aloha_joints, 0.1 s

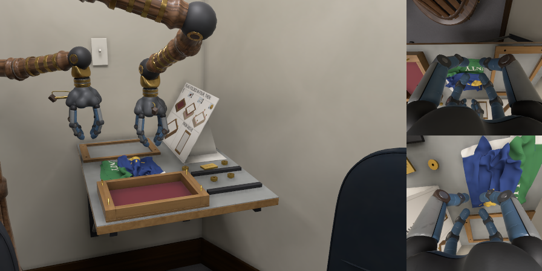R joints 68 76 -122 110 64 -67 -25, 536 -361 106, -1 0 -100, 24 97 0, 40, tips 0 -30 179, 30 0 179, 0 30 179, -30 0 179. L joints 13 45 -93 108 45 -100 -7, 416 -149 150, 1 -2 -100, 16 99 -2, 40, tips 0 30 179, 30 0 179, 0 -30 179, -30 0 179. Torso joints 504. Base. Camera -886 -980 587, 92 26 -29, 28 -96 1
[0.222, 0.784, -1.617, 1.891, 0.789, -1.744, -0.122, 0.20, 0.000, 0.030, 0.179, 0.030, 0.000, 0.179, 0.000, -0.030, 0.179, -0.030, 0.000, 0.179, 1.189, 1.323, -2.123, 1.918, 1.120, -1.170, -0.439, 0.20, 0.000, -0.030, 0.179, 0.030, 0.000, 0.179, 0.000, 0.030, 0.179, -0.030, 0.000, 0.179, 0.504, 0.000, 0.000, 0.000]

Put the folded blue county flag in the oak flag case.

[0.216, 0.781, -1.617, 1.895, 0.791, -1.765, -0.102, 0.21, 0.000, 0.030, 0.179, 0.030, 0.000, 0.179, 0.000, -0.030, 0.179, -0.030, 0.000, 0.179, 1.139, 1.300, -2.104, 1.873, 1.118, -1.174, -0.430, 0.20, 0.000, -0.030, 0.179, 0.030, 0.000, 0.179, 0.000, 0.029, 0.179, -0.030, 0.000, 0.179, 0.504, 0.000, 0.000, 0.000]
